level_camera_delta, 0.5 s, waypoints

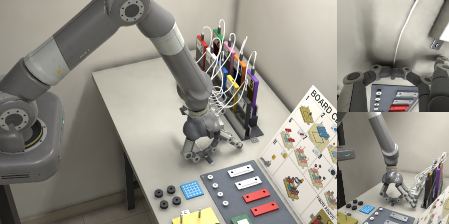R 125 1247 1171, 16 99 -7, 86 -10 51, 0, tips 0 -14 154, 30 114 166, 0 5 152, -30 114 166. Base. Camera 1251, 0 67 74, 100 -1 0

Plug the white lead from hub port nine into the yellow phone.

R501501499500500500515t500493505i500510492m500513508r500510491 B500500500
